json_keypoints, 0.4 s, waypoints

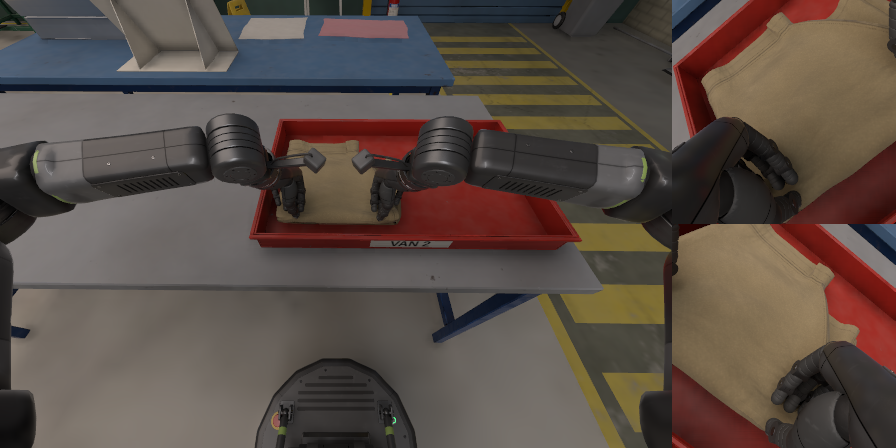R 477 -95 48, -18 10 -98, 98 12 -17, 13, tips 15 33 124, 21 61 125, 4 61 125, -12 62 122, -28 63 109. L 480 85 49, -18 -9 -98, -97 15 17, 7, tips 15 -36 124, 21 -56 125, 4 -60 125, -13 -53 122, -28 -55 109. Base. Head 0 46. Camera 148 0 463, 58 0 -82, 0 -100 0
{"right": {"points": [498.8, -107.1, 165.5, 460.8, -96.9, 50.9, 492.9, -92.9, 45.4], "thumb": [15.1, 33.2, 124.1], "index": [21.1, 60.8, 125.3], "middle": [4.2, 61.1, 125.3], "ring": [-12.3, 61.6, 121.6], "little": [-27.7, 63.3, 109.1]}, "left": {"points": [502.3, 96.0, 166.8, 467.4, 87.3, 51.5, 493.2, 83.3, 47.1], "thumb": [15.4, -36.3, 123.5], "index": [21.0, -56.2, 125.0], "middle": [4.3, -59.5, 124.9], "ring": [-12.7, -53.3, 121.8], "little": [-27.7, -55.1, 109.3]}, "base": [0.0, 0.0, 0.000], "head": [-0.001, 0.800]}

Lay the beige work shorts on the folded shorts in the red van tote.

{"right": {"points": [493.8, -106.7, 165.3, 454.8, -96.5, 51.1, 486.6, -92.5, 45.2], "thumb": [14.9, 33.1, 124.4], "index": [21.1, 60.9, 125.3], "middle": [4.4, 61.1, 125.3], "ring": [-12.8, 61.3, 121.5], "little": [-26.8, 63.4, 109.1]}, "left": {"points": [496.4, 96.1, 165.6, 460.3, 87.5, 50.7, 486.2, 83.5, 45.9], "thumb": [14.8, -36.6, 123.6], "index": [21.0, -56.7, 125.2], "middle": [4.3, -58.8, 124.4], "ring": [-12.6, -53.6, 121.7], "little": [-27.6, -55.0, 109.3]}, "base": [0.0, 0.3, 0.000]}
